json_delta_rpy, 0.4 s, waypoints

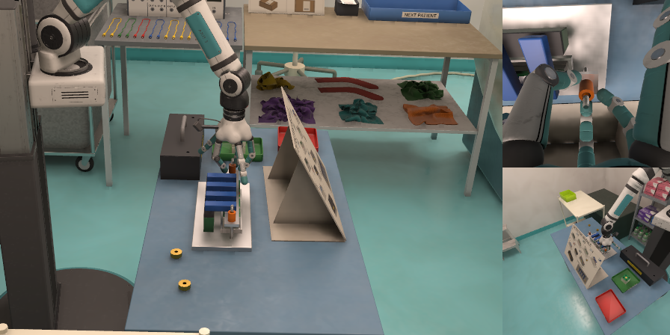R 509 -244 907, 0 1 -100, 91 42 0, 31, tips 0 -24 147, 109 -35 133, 14 19 147, -14 19 147, -112 -37 129. Base. Camera 204 -1991 1802, 18 87 -45, 98 -18 4

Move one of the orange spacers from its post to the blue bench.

{"arm": {"position": {"x": 0.0, "y": 0.0, "z": 0.2}, "rotation": {"roll": -0.5, "pitch": 0.2, "yaw": 0.5}, "grip": 0.09, "thumb": {"thumb_x": 0.0, "thumb_y": 9.6, "thumb_z": 0.0}, "index": {"index_x": 3.8, "index_y": -1.3, "index_z": -3.8}, "middle": {"middle_x": -4.4, "middle_y": -6.6, "middle_z": 0.2}, "ring": {"ring_x": 5.4, "ring_y": -7.6, "ring_z": 0.2}, "little": {"little_x": -0.4, "little_y": -0.2, "little_z": -0.4}}, "base": {"forward": 0.0, "left": -0.1, "turn_left": 0.0}}
